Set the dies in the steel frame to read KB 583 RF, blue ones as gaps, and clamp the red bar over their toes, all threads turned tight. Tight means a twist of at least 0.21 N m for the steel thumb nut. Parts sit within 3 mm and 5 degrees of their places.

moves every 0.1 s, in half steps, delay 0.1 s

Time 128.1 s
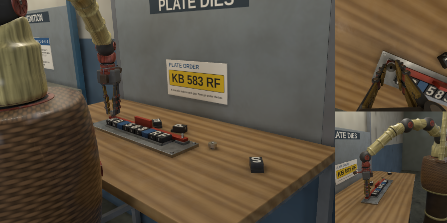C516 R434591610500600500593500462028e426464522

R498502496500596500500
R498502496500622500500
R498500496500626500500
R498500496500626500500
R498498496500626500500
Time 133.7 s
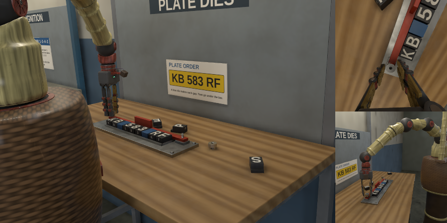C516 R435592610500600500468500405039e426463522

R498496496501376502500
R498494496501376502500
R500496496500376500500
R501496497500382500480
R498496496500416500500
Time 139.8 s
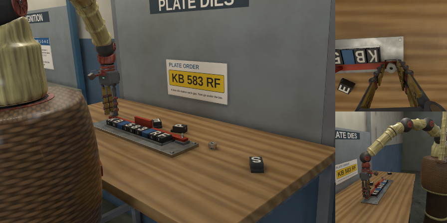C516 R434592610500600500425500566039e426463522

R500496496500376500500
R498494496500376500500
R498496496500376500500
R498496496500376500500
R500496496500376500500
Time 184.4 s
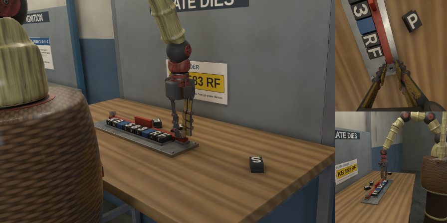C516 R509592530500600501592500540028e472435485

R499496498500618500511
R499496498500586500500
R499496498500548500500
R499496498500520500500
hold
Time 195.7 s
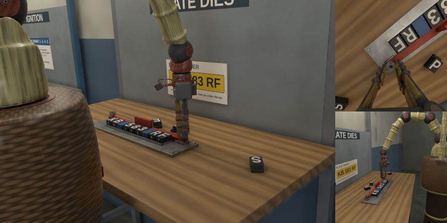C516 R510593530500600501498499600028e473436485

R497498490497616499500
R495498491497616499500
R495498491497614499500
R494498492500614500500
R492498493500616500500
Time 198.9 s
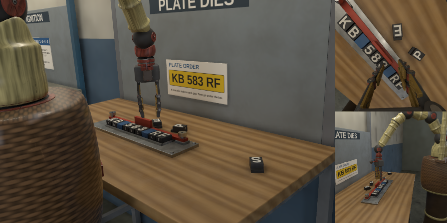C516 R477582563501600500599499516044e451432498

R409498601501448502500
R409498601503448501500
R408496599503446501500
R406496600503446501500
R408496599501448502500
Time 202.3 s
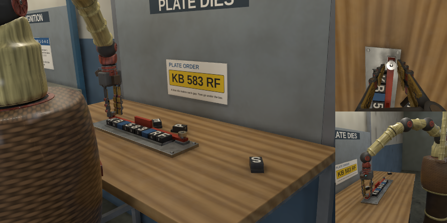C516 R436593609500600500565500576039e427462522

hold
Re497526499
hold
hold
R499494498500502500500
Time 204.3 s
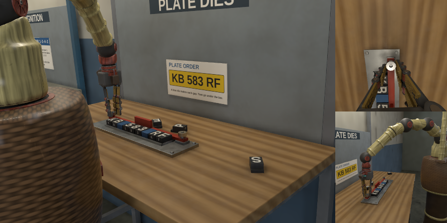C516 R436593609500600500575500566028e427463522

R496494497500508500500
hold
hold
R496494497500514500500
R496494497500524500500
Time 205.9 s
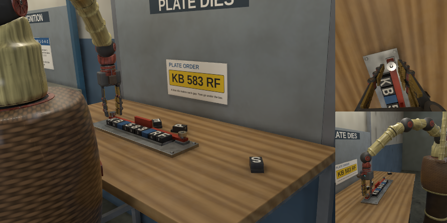C516 R435592609500600500586500551043e426463522

R501436497513492500537
R498414496529482496500
R498408492541472492500
R498406483550466487500
R498404476553464485500
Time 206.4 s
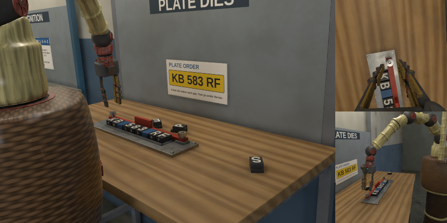C516 R435578609502598518579487560044e425444513

R498418467550468483500
R494446463540476486500
R494472458531482486500
R495484457528484485500
R496484454528484485500
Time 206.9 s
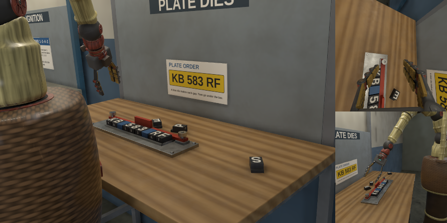C516 R434561600505583556559452565081e424424494

R493486445532484483500
R494490438534484482500
R494496446527486483500
R496496466518492488500
R497496486511496494500
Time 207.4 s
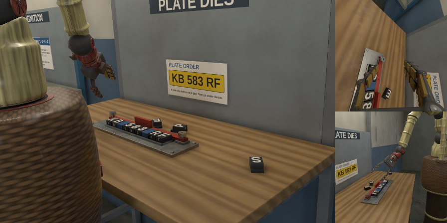C516 R433559588507566575542430557080e423422485

R498500492
hold
R500496496500500500500
hold
hold
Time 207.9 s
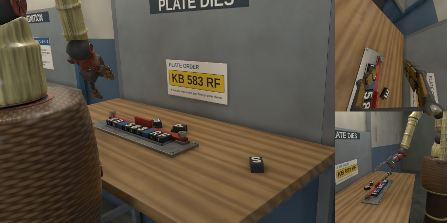C516 R433559586508560579538425554080e423423485

hold
hold
hold
Re500500525
hold
hold
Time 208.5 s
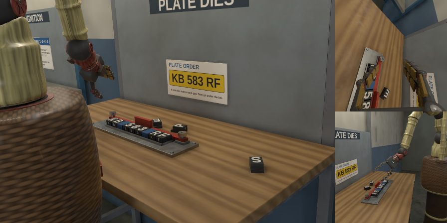C516 R433559586508560579538425554080e423423485

hold
hold
hold
hold
hold
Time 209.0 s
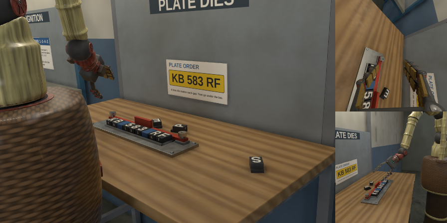C516 R433559586508560579538425554080e423423486

hold
hold
hold
hold
hold
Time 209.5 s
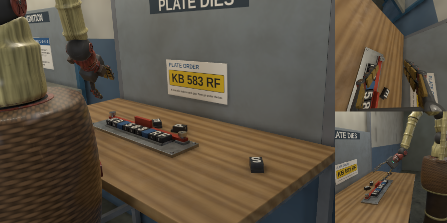C516 R433559586508560579538425554080e423423486

done
